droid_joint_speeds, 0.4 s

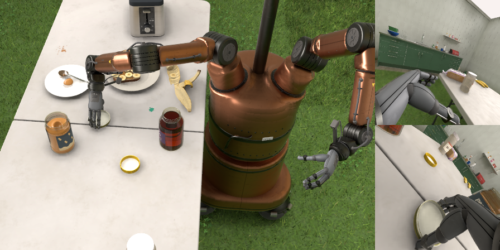R joints 41 57 -70 96 -80 -84 37, 192 -622 12, 5 -1 -100, 100 0 5, 81, tips 13 -10 103, 18 86 105, 3 86 105, -10 83 102. L joints -1 32 -18 111 -78 -54 106, 548 102 236, 8 -93 -35, -100 -6 -5, 81, tips 13 10 103, 18 -89 104, 3 -89 105, -11 -90 102. Torso joints 23. Camera 1420 -239 1399, -66 -2 -75, -6 100 3

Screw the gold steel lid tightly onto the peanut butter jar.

[0.00, 0.00, 0.00, 0.00, 0.00, 0.00, 0.00, 0.15, 0.000, 0.000, 0.000, 0.000, 0.000, 0.000, 0.000, 0.000, 0.000, 0.000, 0.000, 0.000, 0.00, 0.00, 0.00, 0.00, 0.00, 0.00, 0.00, 0.00, -0.003, 0.033, -0.018, 0.000, -0.033, -0.018, 0.000, -0.028, -0.015, 0.000, -0.017, -0.010, 0.000]
